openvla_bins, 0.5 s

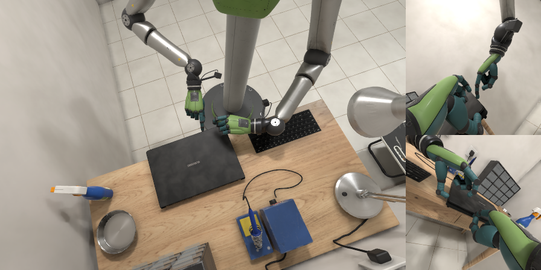R -13 -72 946, 7 63 77, -3 77 -63, 0, tips 33 79 94, 29 110 121, 6 40 64, -10 38 59, -22 37 55. L 72 -38 886, -62 20 76, 78 27 57, 35, tips 15 -12 110, 15 -80 111, 6 -44 74, -10 -40 66, -22 -39 60. Camera 867, -7 -33 -94

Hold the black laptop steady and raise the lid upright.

128 128 128 128 128 128 0 128 128 128 128 128 128 128 128 128 128 128 128 128 128 128 128 127 124 128 128 128 85 128 127 127 128 128 128 128 128 128 128 128 128 128 128 128
